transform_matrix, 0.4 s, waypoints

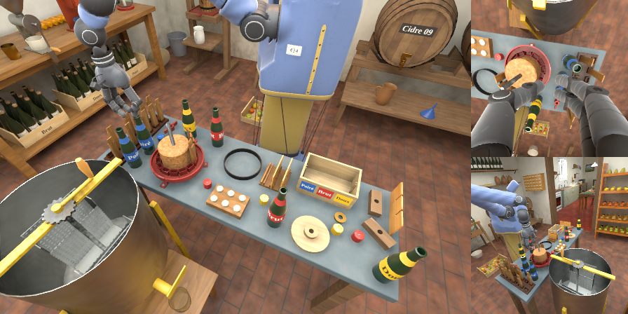R 613 -633 309, 0 7 -100, -19 -98 -6, 19, tips 0 -21 177, 15 20 179, -15 20 178. Base. Camera 1216 -145 824, -65 -10 -75, -17 99 1
matrix: 0.982 -0.191 -0.002 0.613 -0.190 -0.980 0.065 -0.633 -0.014 -0.064 -0.998 0.309; gripper: 0.019; thumb: 0.000 -0.021 0.177; index: 0.015 0.020 0.179; middle: -0.015 0.020 0.178
base: 0.000 0.000 0.000

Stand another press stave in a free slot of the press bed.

matrix: 0.969 -0.247 0.019 0.617 -0.247 -0.965 0.088 -0.762 -0.003 -0.090 -0.996 0.241; gripper: 0.020; index: 0.015 0.021 0.179
